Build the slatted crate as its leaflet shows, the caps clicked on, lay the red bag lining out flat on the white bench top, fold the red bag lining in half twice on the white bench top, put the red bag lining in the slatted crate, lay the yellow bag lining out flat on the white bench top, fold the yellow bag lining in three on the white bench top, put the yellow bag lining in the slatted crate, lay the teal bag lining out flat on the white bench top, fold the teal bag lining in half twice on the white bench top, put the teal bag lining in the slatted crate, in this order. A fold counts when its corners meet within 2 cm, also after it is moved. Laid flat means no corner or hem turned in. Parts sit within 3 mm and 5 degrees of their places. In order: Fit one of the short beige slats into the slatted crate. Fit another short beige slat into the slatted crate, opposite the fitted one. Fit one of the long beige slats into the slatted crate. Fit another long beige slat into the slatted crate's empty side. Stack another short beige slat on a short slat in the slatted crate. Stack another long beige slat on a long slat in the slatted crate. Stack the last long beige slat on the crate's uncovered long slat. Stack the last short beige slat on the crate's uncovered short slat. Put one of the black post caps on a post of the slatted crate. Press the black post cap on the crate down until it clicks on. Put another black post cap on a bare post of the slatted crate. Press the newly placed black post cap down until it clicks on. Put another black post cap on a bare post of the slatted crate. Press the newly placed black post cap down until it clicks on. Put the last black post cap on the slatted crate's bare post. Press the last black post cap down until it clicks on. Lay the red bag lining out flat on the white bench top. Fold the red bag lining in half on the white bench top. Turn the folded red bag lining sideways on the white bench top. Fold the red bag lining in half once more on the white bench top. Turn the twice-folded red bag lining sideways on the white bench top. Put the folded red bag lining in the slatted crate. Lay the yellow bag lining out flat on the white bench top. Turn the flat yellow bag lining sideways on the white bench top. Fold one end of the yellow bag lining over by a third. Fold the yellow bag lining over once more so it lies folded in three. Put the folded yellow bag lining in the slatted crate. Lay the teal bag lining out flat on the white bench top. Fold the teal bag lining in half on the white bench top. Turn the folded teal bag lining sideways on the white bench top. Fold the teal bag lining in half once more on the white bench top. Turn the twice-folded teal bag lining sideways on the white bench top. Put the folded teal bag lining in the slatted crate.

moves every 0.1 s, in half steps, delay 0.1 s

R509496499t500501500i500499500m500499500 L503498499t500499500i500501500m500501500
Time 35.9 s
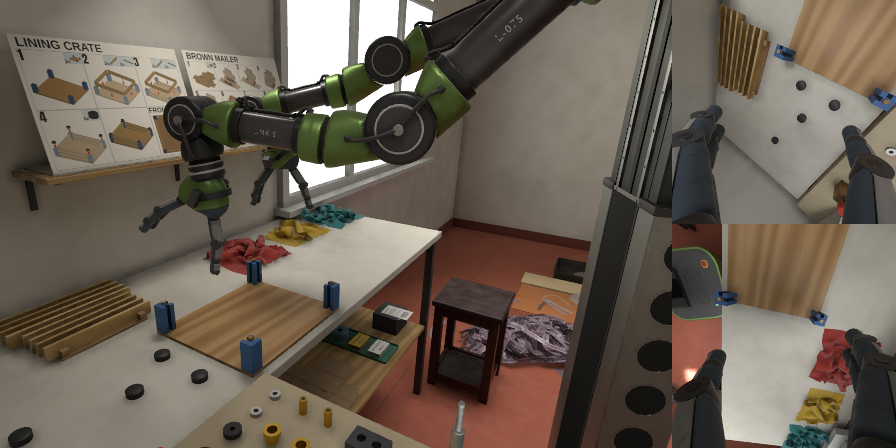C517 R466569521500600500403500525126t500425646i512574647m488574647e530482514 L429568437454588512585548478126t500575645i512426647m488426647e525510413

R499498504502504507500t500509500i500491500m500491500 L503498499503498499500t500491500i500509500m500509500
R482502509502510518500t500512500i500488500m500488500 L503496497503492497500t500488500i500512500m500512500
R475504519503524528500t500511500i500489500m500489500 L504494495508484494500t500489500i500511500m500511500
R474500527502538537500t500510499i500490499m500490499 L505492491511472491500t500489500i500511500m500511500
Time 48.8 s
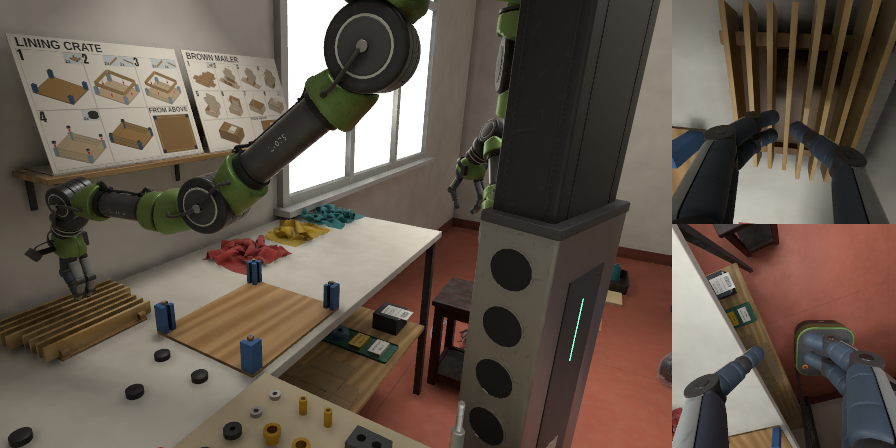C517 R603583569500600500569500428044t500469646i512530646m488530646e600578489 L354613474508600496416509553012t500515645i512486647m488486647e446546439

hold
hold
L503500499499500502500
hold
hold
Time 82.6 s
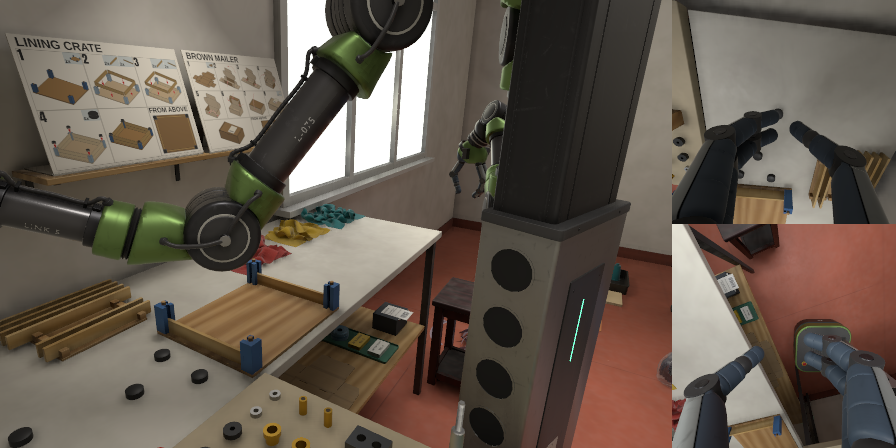C517 R603573569500600500569500428044t500469646i512530646m488530646e600567488 L364583377499600497415501552011t500515645i512486647m488486647e459548397

R503556499e500554500 L504552499e500554500
R503552499e499554502 L504548499e500554500
R503550499e501554503 L504548501e500554500
R503552499e500554500 L502552501e500554500
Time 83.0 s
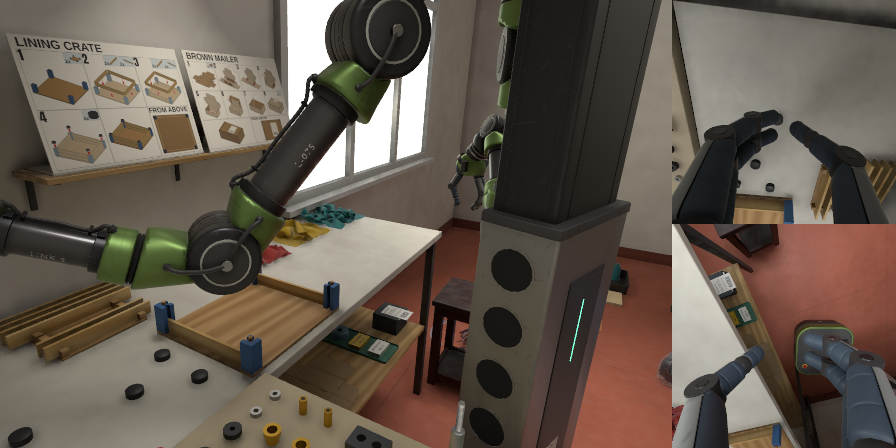C517 R603582569500600500569500428044t500469646i512530646m488530646e600576487 L364592377499600497415501552011t500515645i512486647m488486647e459557397

R503552499e499554502 L502552501e500554500
R503554499e499554502 L503552499e498554499
R502556501e500556500 L503552499e500554500
R504554501e499554502 L503552499e500554500
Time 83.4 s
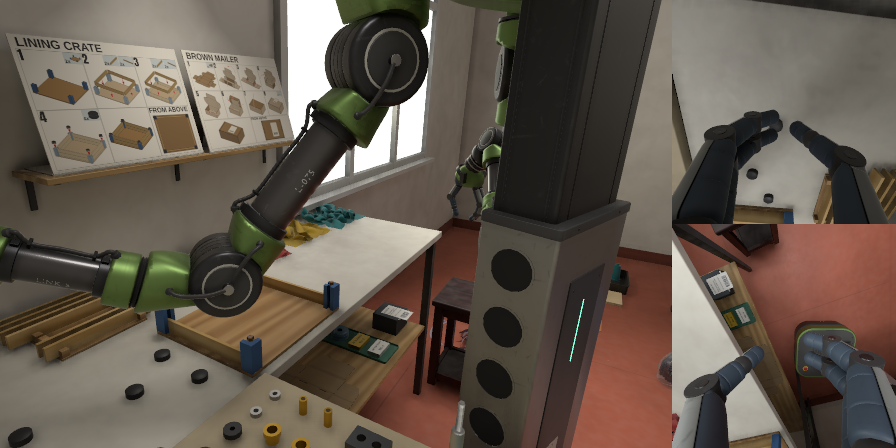C517 R603591569500600500569500428044t500469646i512530646m488530646e600585487 L364601377499600497415501552011t500515645i512486647m488486647e459566397

R504548501e501554504 L503546499e498552499
R504536499e503550510 L502534501e496548499
hold
hold
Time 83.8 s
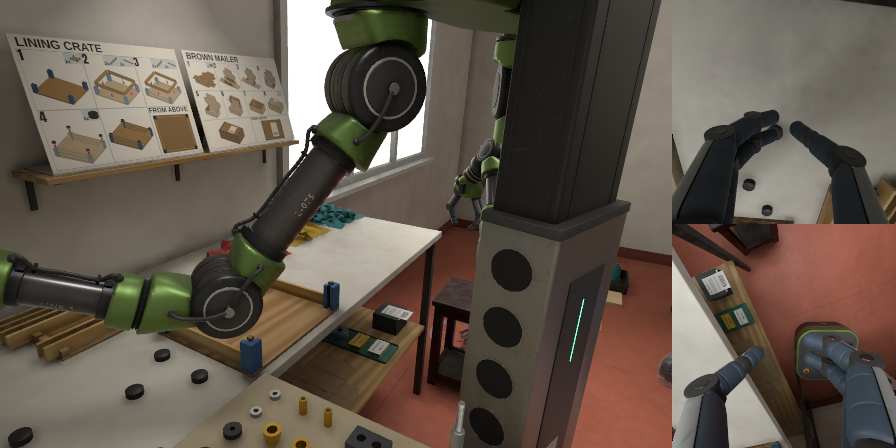C517 R603598569500600500569500428044t500469646i512530646m488530646e600591488 L364608377499600497415501552011t500515645i512486647m488486647e459572397

R502502501
hold
hold
B501499497
B502497487
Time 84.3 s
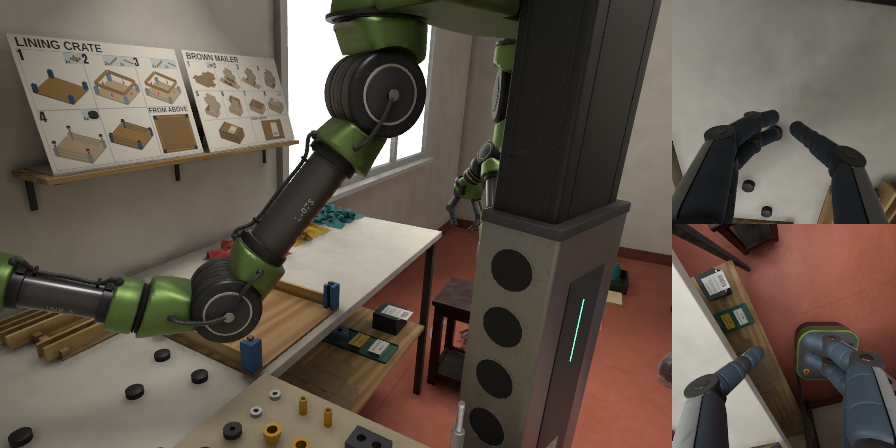C517 R603598569500600500569500428044t500469646i512530646m488530646e600593489 L364608377499600497415501552011t500515645i512486647m488486647e458574397

B505493473
L504496501500498500500 B507489459
L505496504 B510486447
B511484437
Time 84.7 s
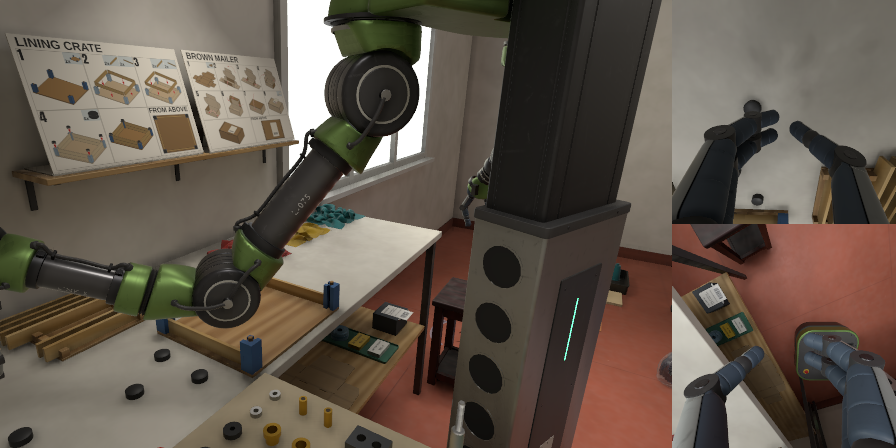C517 R616598569500600500562500422044t500469646i512530646m488530646e605593489 L360608400499600497419501559011t500515645i512486647m488486647e457574408

B512482431
B513481427
B513481425
B513481427
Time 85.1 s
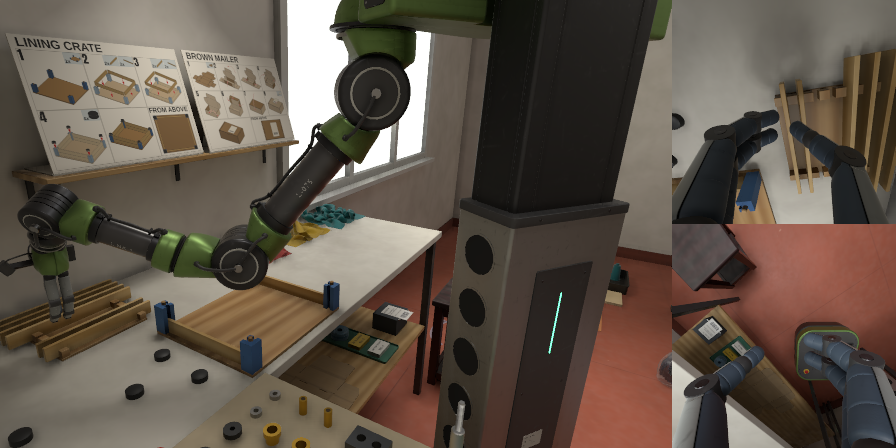C517 R646598566500600500544500410044t500469646i512530646m488530646e618593490 L361608453499600497433501574011t500515645i512486647m488486647e457574439

B512482432
B510485440
B508488450
B507491462
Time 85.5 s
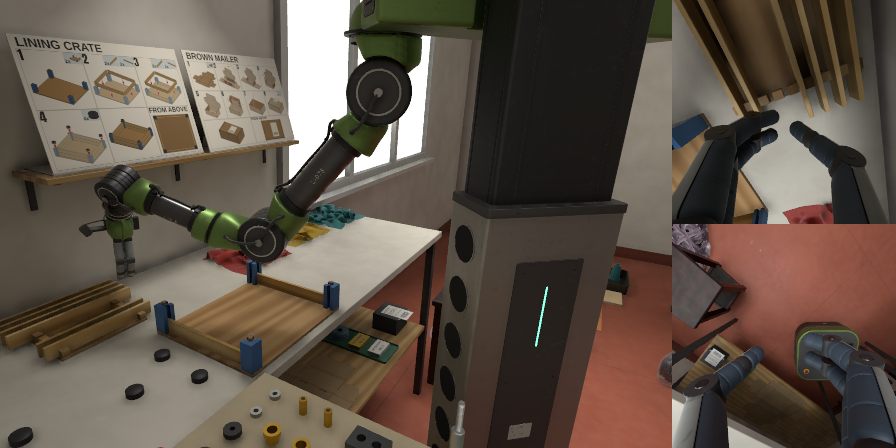C517 R676598555500600500525500403044t500469646i512530646m488530646e633593486 L373608505498600497450501587011t500515645i512486647m488486647e465574475

B505494475
hold
hold
hold
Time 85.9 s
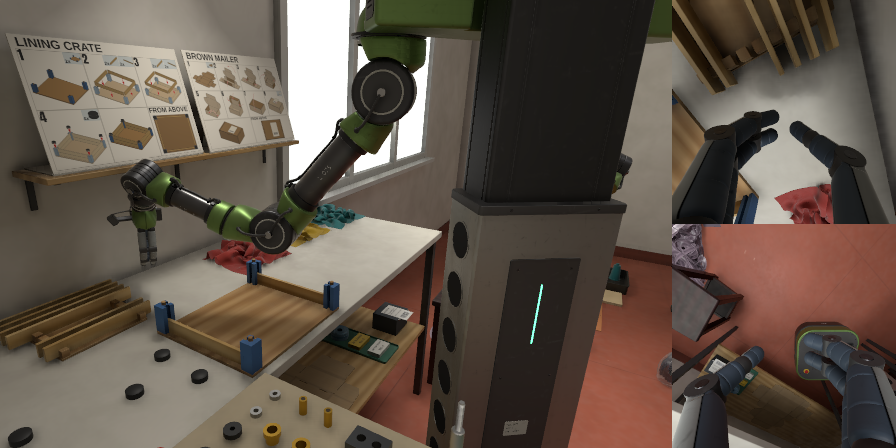C517 R681598552500600500520500402044t500469646i512530646m488530646e636593485 L377608516498600497454501589011t500515645i512486647m488486647e468574482

hold
hold
hold
hold
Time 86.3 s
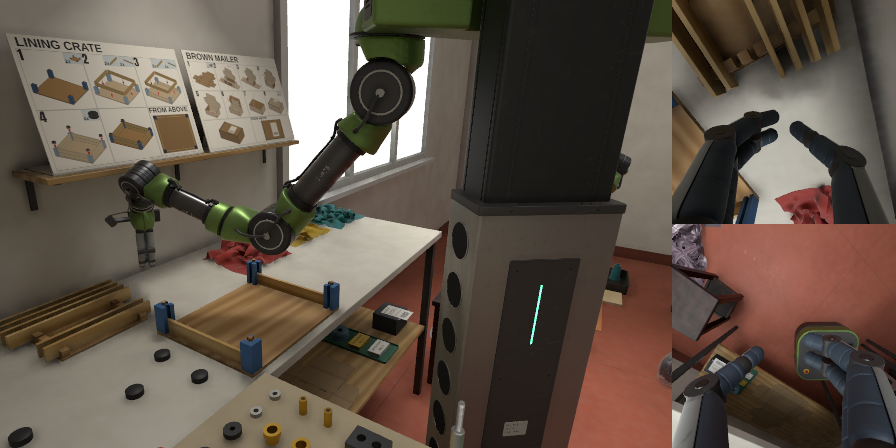C517 R681598552500600500520500402044t500469646i512530646m488530646e636593485 L377608515498600498454501589011t500515645i512486647m488486647e467574482

hold
hold
L495498490500496500500
L489498477500492500500
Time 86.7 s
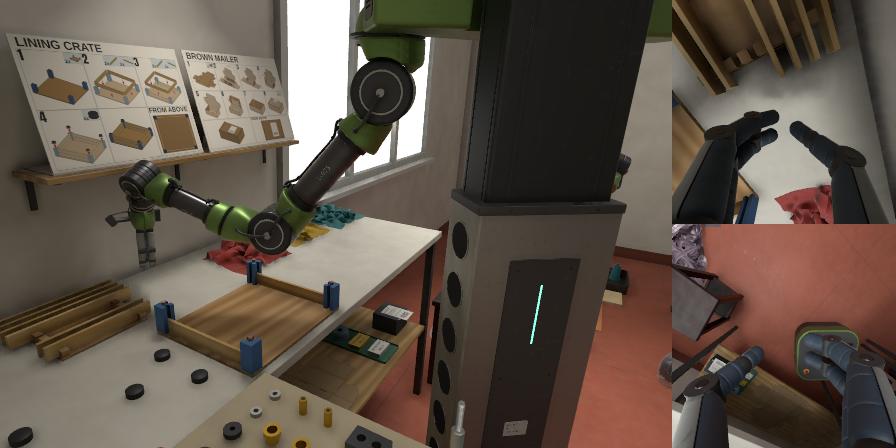C517 R681598552500600500520500402044t500469646i512530646m488530646e636593485 L377608515498600498454501589011t500515645i512486647m488486647e467574482

L474496457500484500500
L462498437503476499500
L447498412503466499500
L435498393503458499500
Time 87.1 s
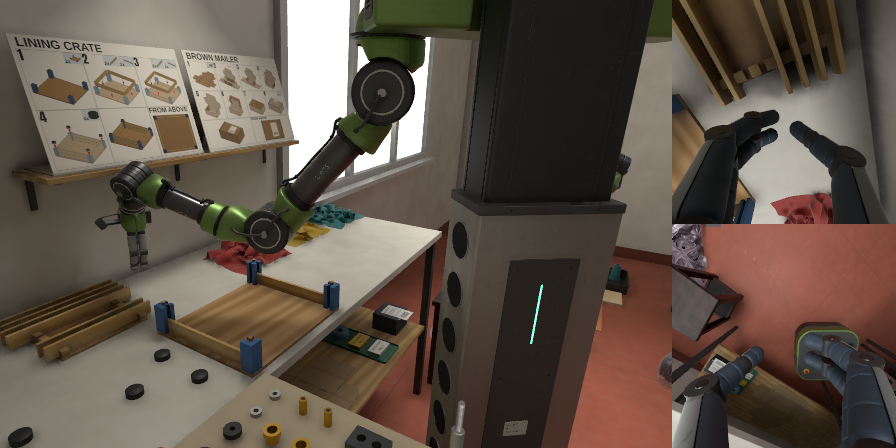C517 R681598552500600500520500402044t500469646i512530646m488530646e636593485 L371608506499600498443501582011t500515645i512486647m488486647e464572478

L426496382501454498500
L423498379501452498500
L425506390501456498500
L429514404501460498500
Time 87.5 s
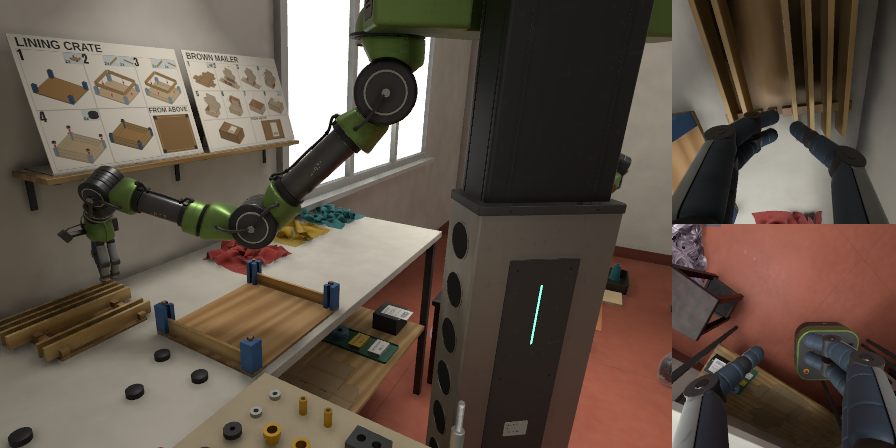C517 R681598552500600500520500402044t500469646i512530646m488530646e636593485 L360608490501600499426501567011t500515645i512486647m488486647e458567474

L440522429500468500500
L452526450500478500500
L469526473499486502500
L480522489
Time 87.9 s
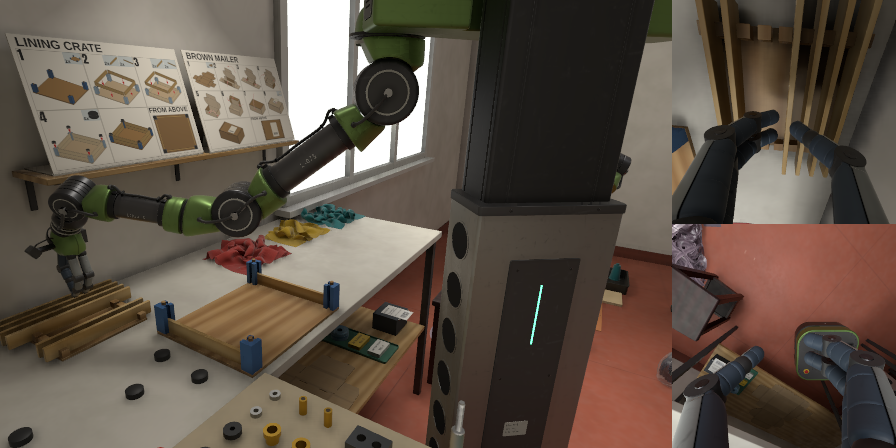C517 R681598552500600500520500402044t500469646i512530646m488530646e636593485 L350612478502600499416502553012t500515645i512486647m488486647e451559469

L492514497
hold
hold
hold
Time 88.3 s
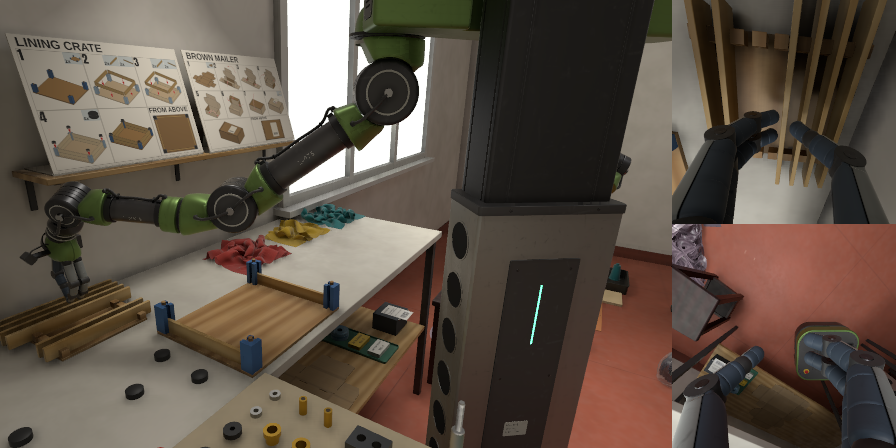C517 R681598552500600500520500402044t500469646i512530646m488530646e636593485 L348615477501600499414502552012t500515645i512486647m488486647e449557469

hold
hold
L502498501
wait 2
L500506500
L501516498
L501528498
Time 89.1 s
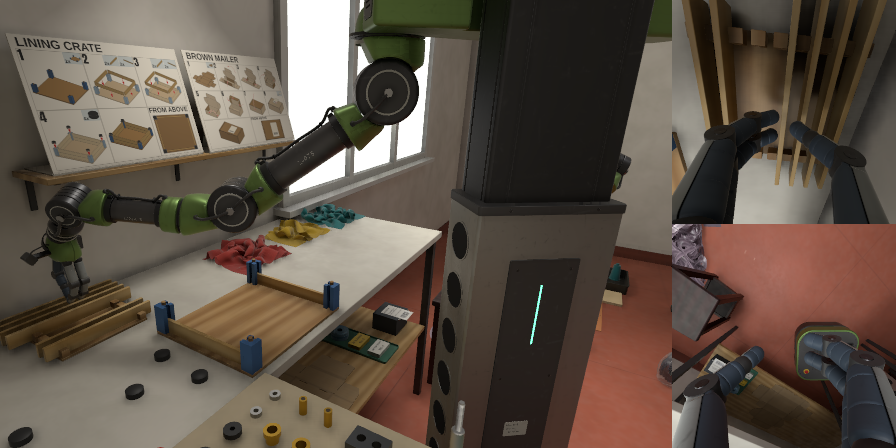C517 R681598552500600500520500402044t500469646i512530646m488530646e636593485 L348615478501600499414502552012t500515645i512486647m488486647e449557469

L503536499
L503538499
L502534501
L503524499
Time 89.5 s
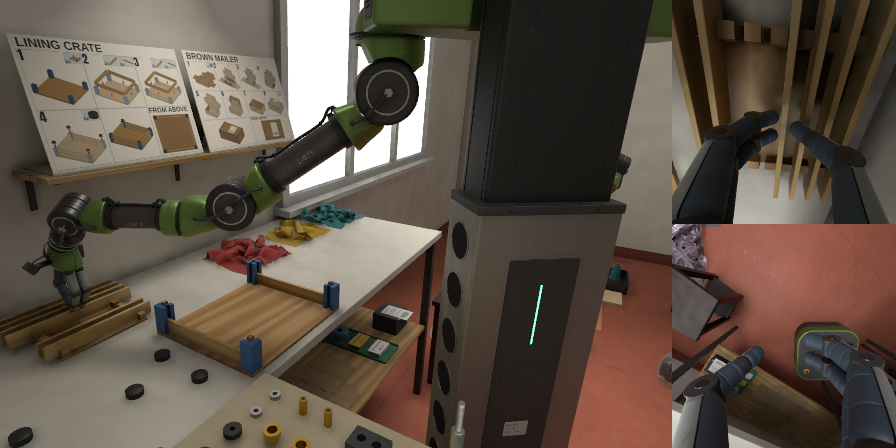C517 R681598552500600500520500402044t500469646i512530646m488530646e636593485 L348621478502600499414502552012t500515645i512486647m488486647e448556469

L503514499
hold
hold
L500500500t500502501
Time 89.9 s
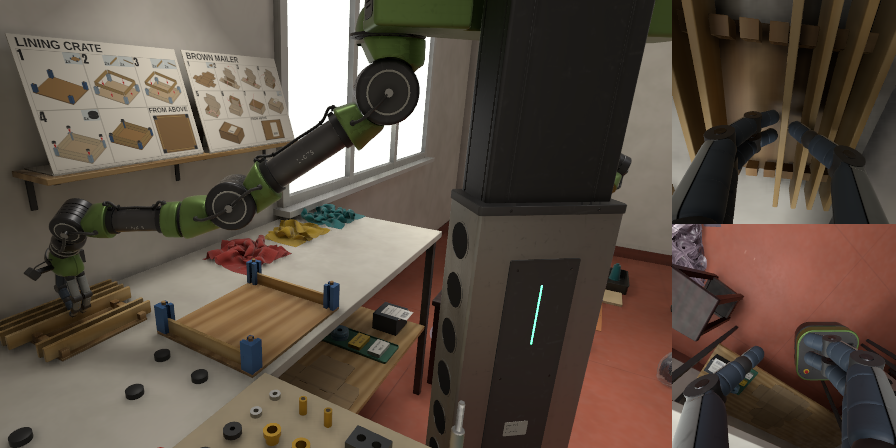C517 R681598552500600500520500402044t500469646i512530646m488530646e636593485 L348624478501600499414502552010t500513645i512486647m488486647e448555469

Lt500498501i500504500m500504500
Lt500497501i500505500m500505500
Lt500496501i500505500
Lt500501500i500502500m500501500
Lt500490495i500508496m500508496
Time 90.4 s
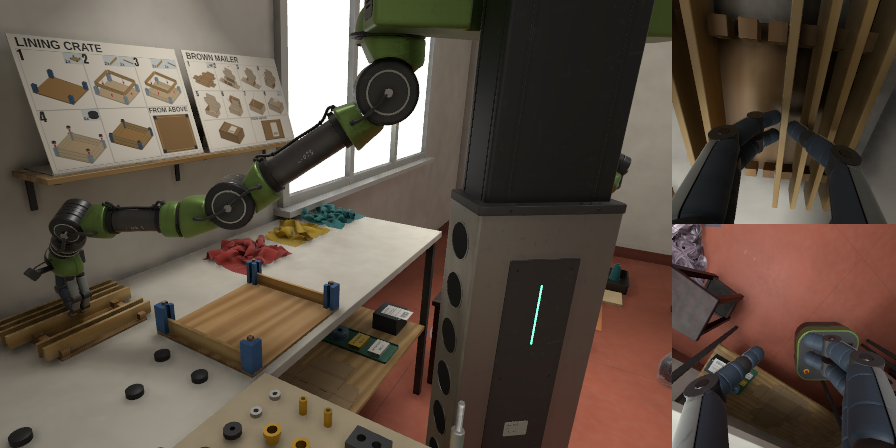C517 R681598552500600500520500402044t500469646i512530646m488530646e636593485 L347624478501600499414502552005t500511646i512489647m488489647e447555469

Lt500479488i500517492m500517492
Lt500471482i500523488m500523488
Li500522489m500522489
Lt500474484
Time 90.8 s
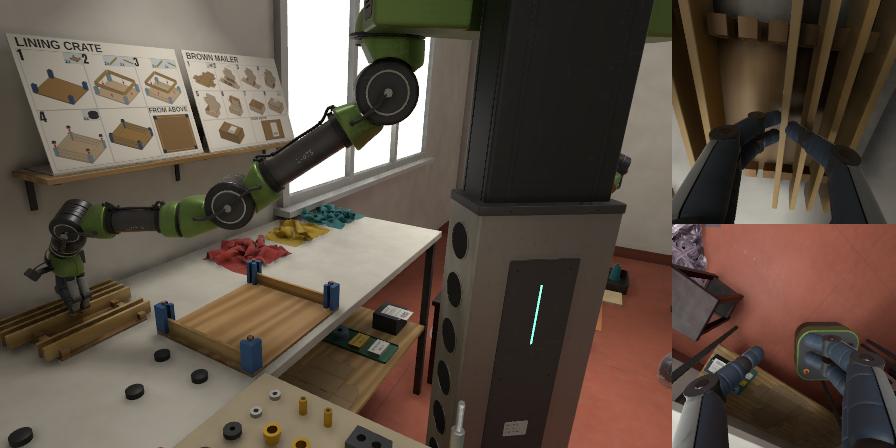C517 R681598552500600500520500402044t500469646i512530646m488530646e636593485 L347624478501600499414502552002t500509644i512490646m488490646e447555469

Lt500475485
Li500522488
hold
hold
L503490499
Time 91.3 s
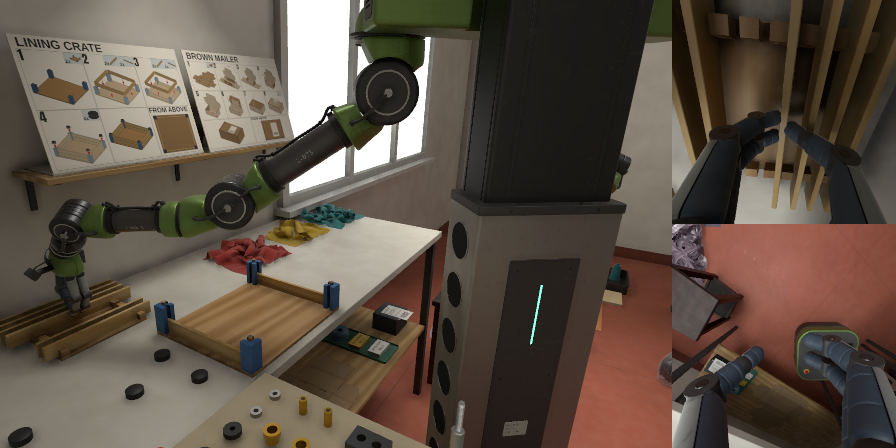C517 R681598552500600500520500402044t500469646i512530646m488530646e636593485 L347624478501600499414502552001t500509644i512490646m488490646e447555469

L503480497
L503462497500502500500
L506444496
L513424492
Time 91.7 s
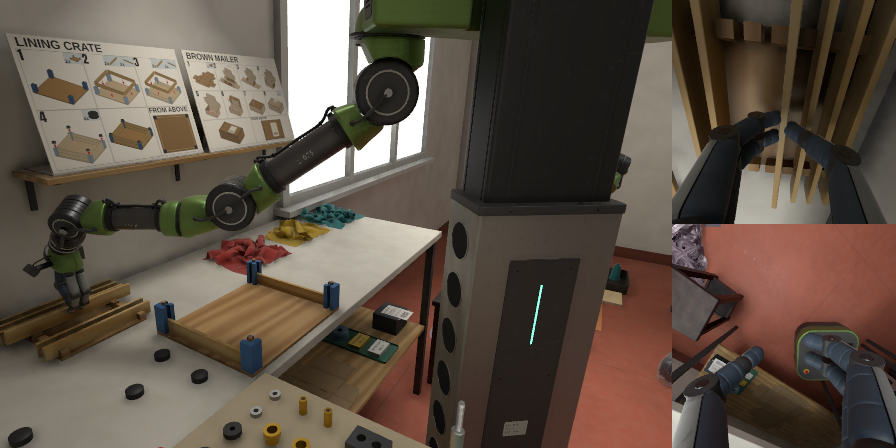C517 R681598552500600500520500402044t500469646i512530646m488530646e636593485 L348619478501600499415502552001t500509644i512490646m488490646e448556469

L525412487
L546412488
L570424494501500498500
L599448508
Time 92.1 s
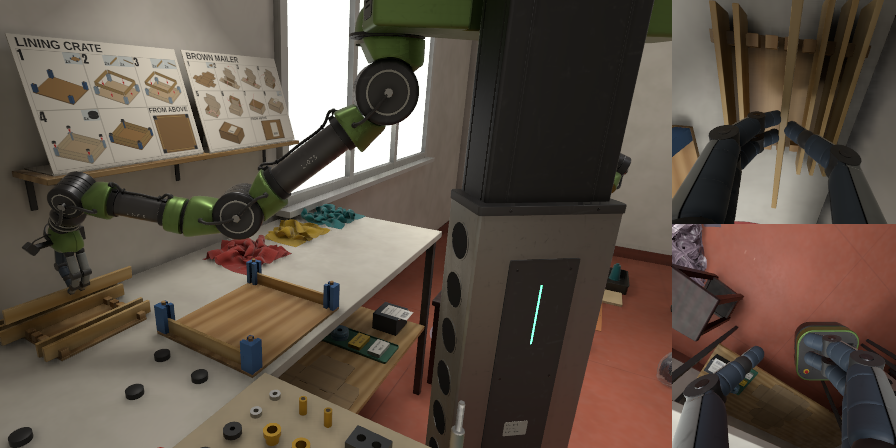C517 R681598552500600500520500402044t500469646i512530646m488530646e636593485 L353606476501600499415501553001t500509644i512490646m488490646e453563468

L619468522499500496500
L633486537497500495500
L639494545
L641498550497500495500
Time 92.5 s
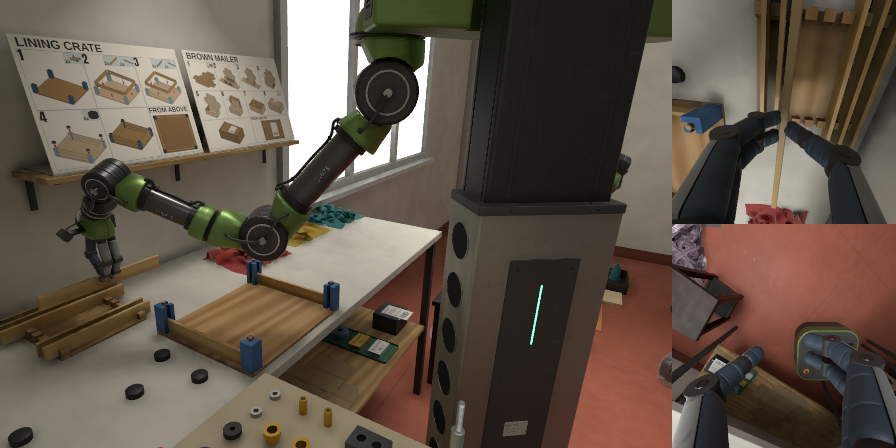C517 R681598552500600500520500402044t500469646i512530646m488530646e636593485 L370602480502600498415503552001t500509644i512490646m488490646e464572469

L643498553
L643498553497500495500t500476486i500523488m500523488
L643500553498502493500
L643500553
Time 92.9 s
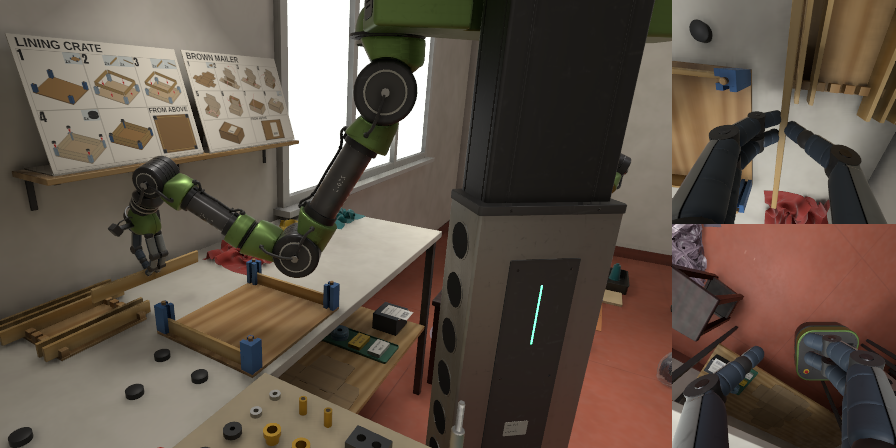C517 R681598552500600500520500402044t500469646i512530646m488530646e636593485 L396602490504600497415505552001t500509644i512490646m488490646e485585473

L639500551
L627502548497500495500
L610506542
L583510530
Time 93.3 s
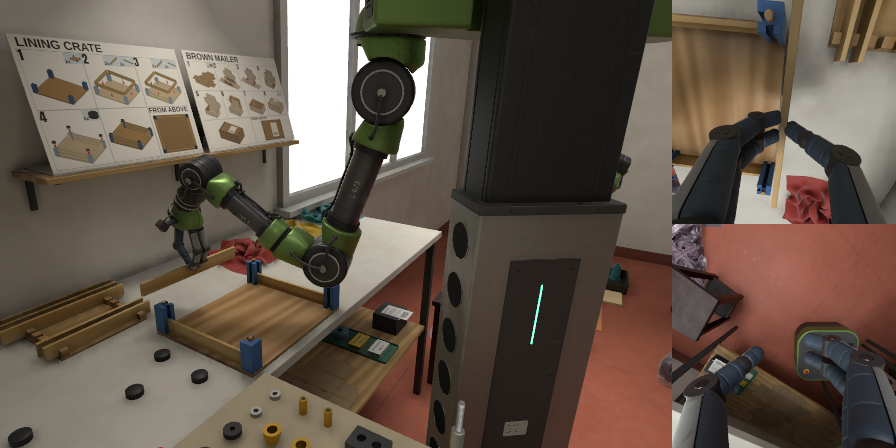C517 R681598552500600500520500402044t500469646i512530646m488530646e636593485 L417602498506600496415508553001t500509644i512490646m488490646e500590474

L555510519
L528506510
L511502504501500498500
L504500499
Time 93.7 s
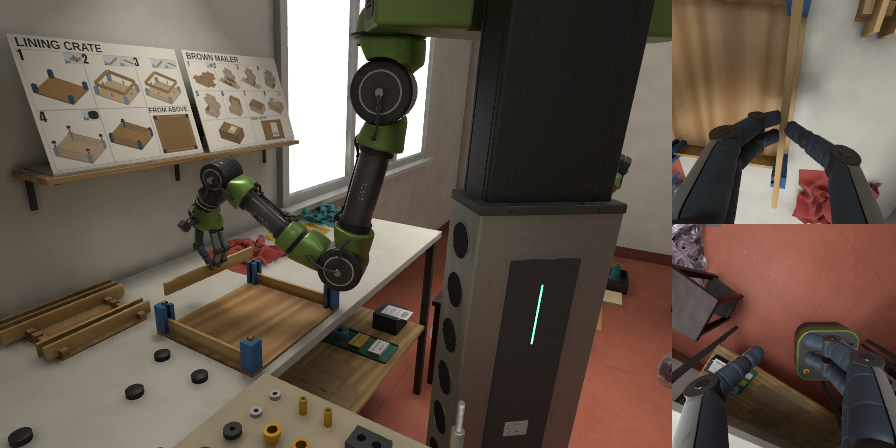C517 R681598552500600500520500402044t500469646i512530646m488530646e636593485 L424604501507600495415508553001t500509644i512490646m488490646e506592474

L503500499
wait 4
L499500497
hold
hold
hold
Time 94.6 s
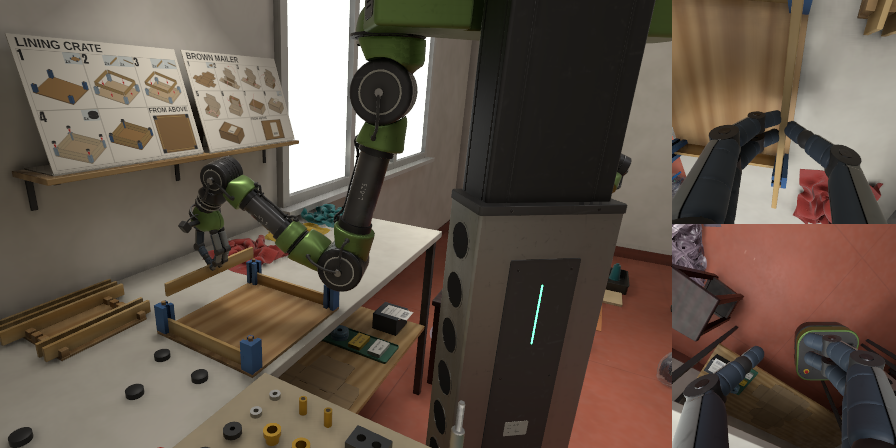C517 R681598552500600500520500402044t500469646i512530646m488530646e636593485 L424604501507600495416509553001t500509644i512490646m488490646e506592474

L501504498
L499508497
L499516497501498498500
L499518497
L499522497
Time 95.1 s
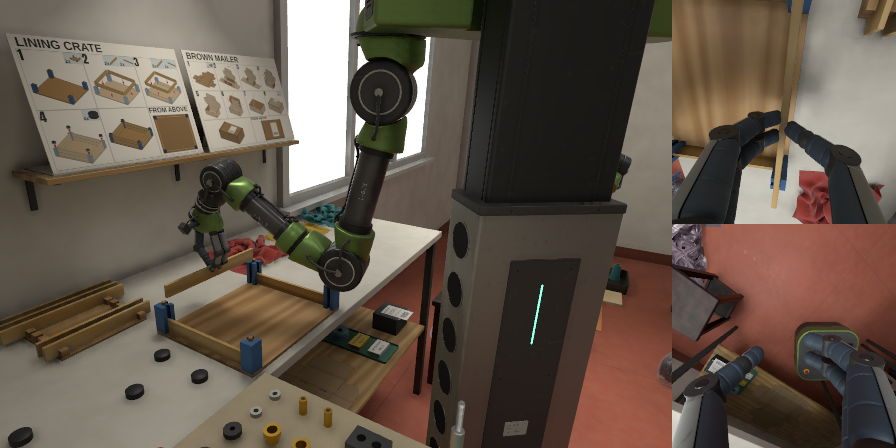C517 R681598552500600500520500402044t500469646i512530646m488530646e636593485 L424606501508600496415509552001t500509644i512490646m488490646e506592473

L501522496
L501520498
L501516498
hold
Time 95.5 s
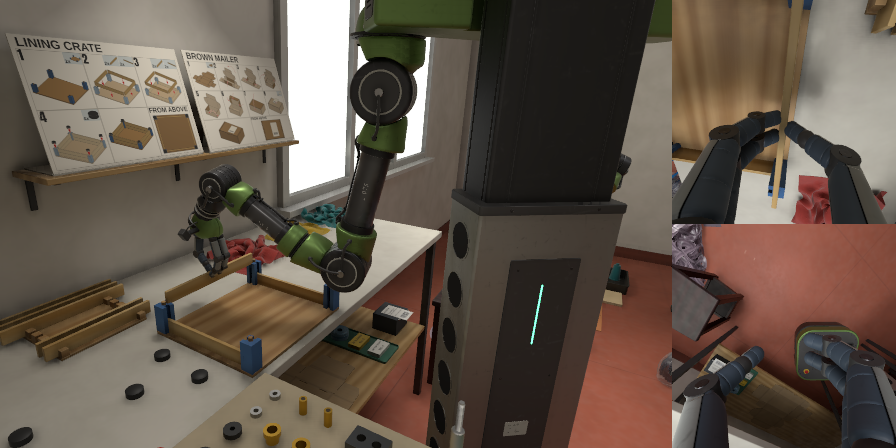C517 R681598552500600500520500402044t500469646i512530646m488530646e636593485 L424609500508600496415509552001t500509644i512490646m488490646e508592473

hold
hold
hold
L501506498
L503514499t500477487m500524487
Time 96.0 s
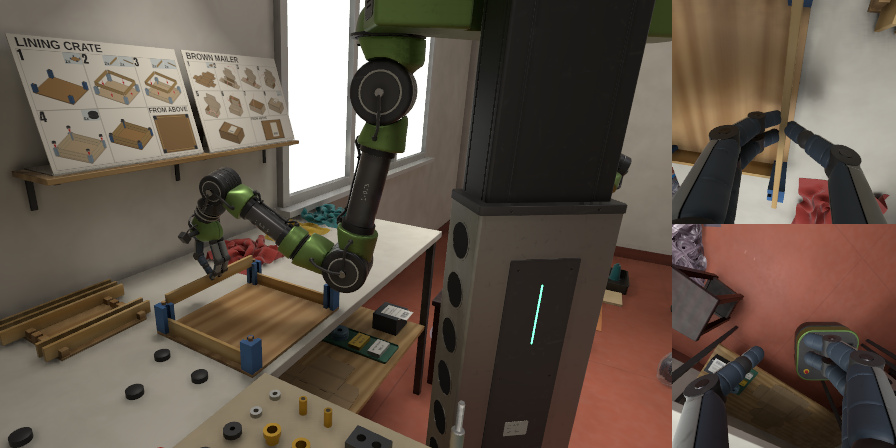C517 R681598552500600500520500402044t500469646i512530646m488530646e636593485 L424610500508600496415509552001t500509644i512490646m488490646e508592473

L503530499498500499500
L503542499
L501552498
L501556496
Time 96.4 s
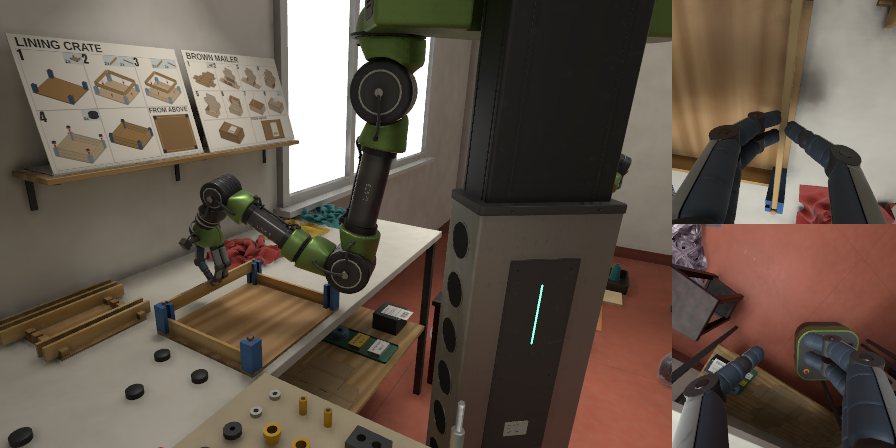C517 R681598552500600500520500402044t500469646i512530646m488530646e636593485 L424615501509599495415510552001t500509644i512490646m488490646e510592472

L501548496
L501538496
L501522498
Lt500482491i500518491m500518491
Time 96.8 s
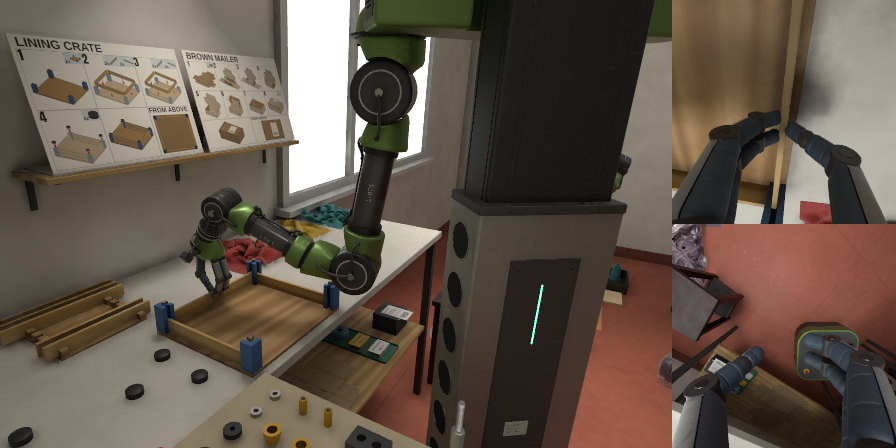C517 R681598552500600500520500402044t500469646i512530646m488530646e636593485 L424623500509599495415510552001t500509644i512490646m488490646e513593472

Lt500494498i500506498m500506498
Lt500501500i500499500m500499500
Lt500502500i500498500m500498500
Li500498500
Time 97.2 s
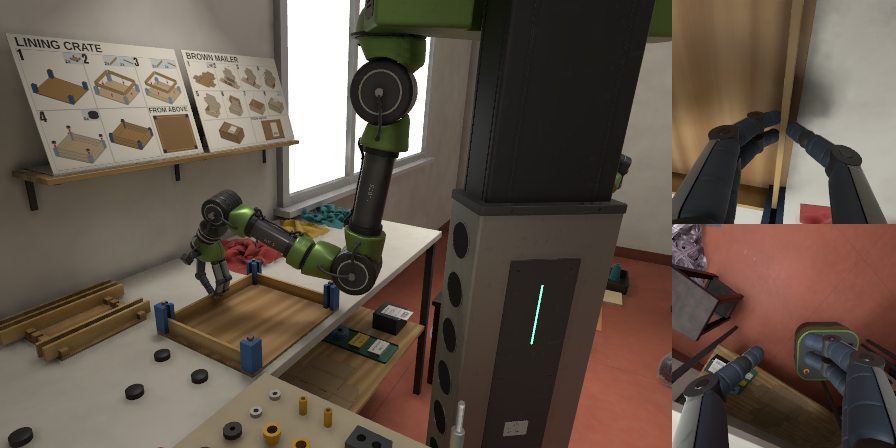C517 R681598552500600500520500402044t500469646i512530646m488530646e636593485 L424624500509599495415510552005t500510644i512489647m488489647e513593471

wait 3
L501496498
R502496501 L501484498
R503494505502502501500 L499468497
R504488512502506501500 L494444498t500500499
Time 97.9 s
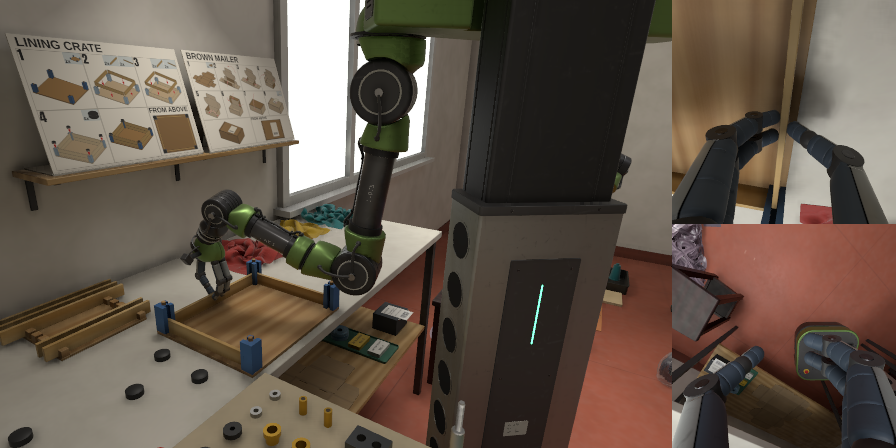C517 R681598552500600500520500402044t500469646i512530646m488530646e636593485 L424624500509599495415510552007t500512644i512487647m488488646e513593471

R504486518504508501500 L485426495m500499500
R506482521504510501500 L461420489501500503500t500502501i500499500
R504484520504508501500 L437428481503500503500t500503501
R504488514 L406446472504500506500t500503502m500499500
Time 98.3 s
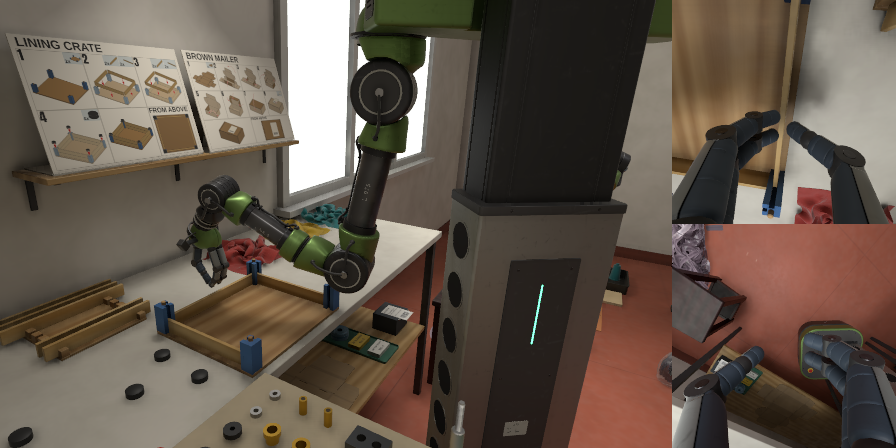C517 R682596555500600502517502401044t500469646i512530646m488530646e638593487 L422613500508600495415510552007t500512644i512487647m488487646e508592473

L383464465504500506500i500499500
R500498500502502501500 L367476461504500508500
L362482459506500508500
L360482459505500510500
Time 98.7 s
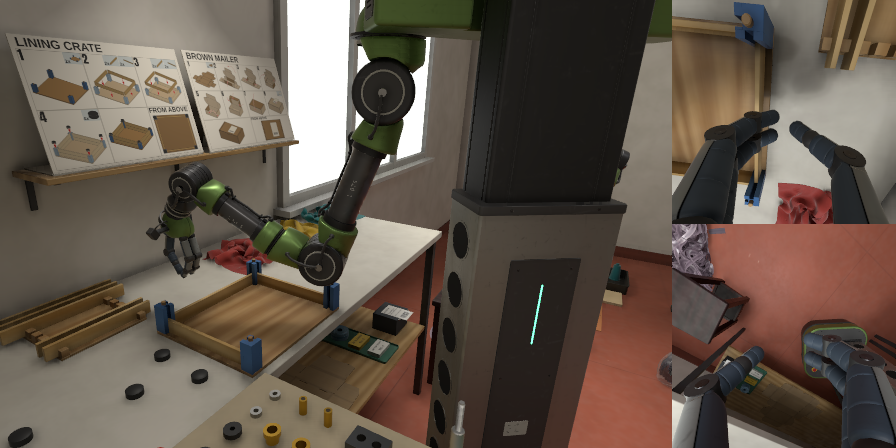C517 R682595557499600503514503401044t500469646i512530646m488530646e639593488 L404606495505600497415506552011t500515645i512486647m488486646e492588474

L360484459505500510500
L358484458505500510500
L358484458505500510500
L358484458505500510500
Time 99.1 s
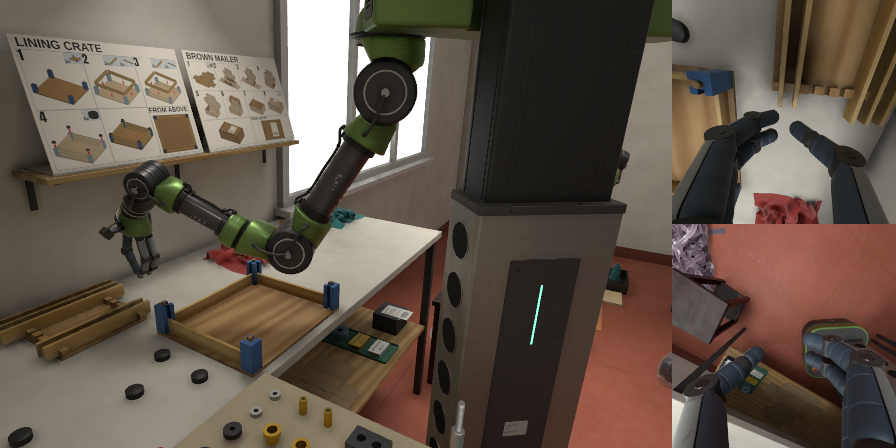C517 R682595557499600503514503401044t500469646i512530646m488530646e639593488 L381604489501600500415501552011t500515646i512486647m488486646e475580473

L362484459505500510500
L371484463505500510500
L388486468505500510500
L413488475
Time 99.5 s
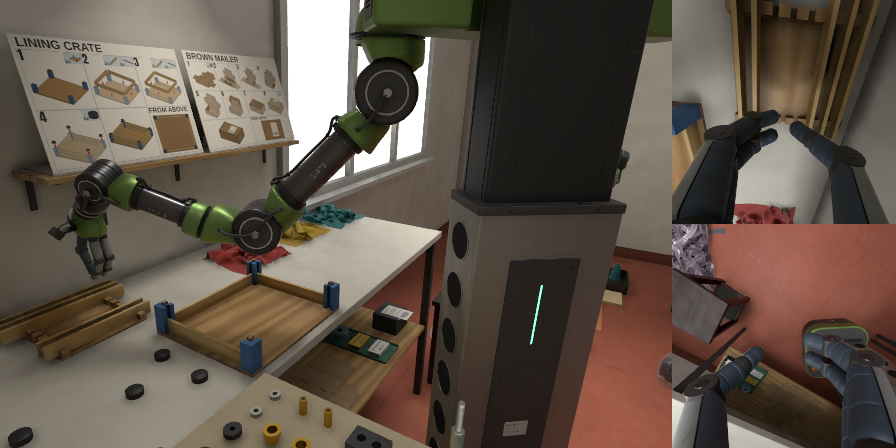C517 R682595557499600503514503401044t500469646i512530646m488530646e639593488 L355602482496600503415495552011t500515646i512486647m488486646e455564469

L441492482502500507500
L468494489
hold
hold
